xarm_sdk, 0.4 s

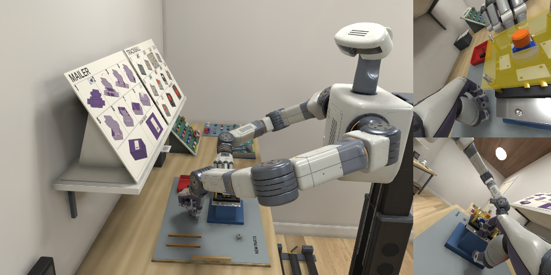R 469 -67 932, 0 59 -81, -1 81 59, 36, tips 15 21 125, 23 72 125, 6 73 125, -10 40 66, -21 39 60. L 580 65 878, 0 0 -100, -50 87 0, 15, tips 15 -31 125, 24 -61 126, 6 -61 126, -10 -40 66, -21 -39 60. Base. Camera 471 1118 1579, 6 -93 -36, -100 -8 2
right.set_servo_cartesian([469.5, -67.0, 932.2, 143.7, 0.4, -179.5])
right.set_gripper_position(323)
right.move_thumb(15.0, 20.9, 124.5)
right.move_index(23.4, 71.9, 125.0)
right.move_middle(6.5, 72.6, 125.1)
right.move_ring(-9.8, 39.8, 66.1)
right.move_little(-21.4, 38.7, 59.6)
left.set_servo_cartesian([580.1, 65.4, 877.6, 179.9, -0.1, -150.0])
left.set_gripper_position(135)
left.move_thumb(14.9, -30.6, 124.5)
left.move_index(23.7, -60.5, 125.8)
left.move_middle(6.1, -61.1, 125.7)
left.move_ring(-9.8, -40.1, 66.3)
left.move_little(-21.4, -38.9, 59.7)
base.move(0.0, 0.0, 0.0)

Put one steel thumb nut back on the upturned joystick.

right.set_servo_cartesian([469.2, -68.8, 921.1, 145.1, -0.2, -179.5])
right.set_gripper_position(188)
right.move_thumb(14.8, 20.4, 124.6)
right.move_middle(6.1, 57.4, 121.8)
right.move_ring(-9.8, 39.8, 66.2)
right.move_little(-21.2, 38.8, 59.8)
left.set_servo_cartesian([581.4, 65.0, 876.6, 179.9, -0.2, -150.0])
left.set_gripper_position(0)
left.move_thumb(15.9, -39.7, 122.0)
left.move_index(23.0, -55.0, 124.1)
left.move_middle(6.1, -56.7, 124.4)
left.move_ring(-9.8, -40.1, 63.3)
left.move_little(-21.4, -38.9, 57.7)
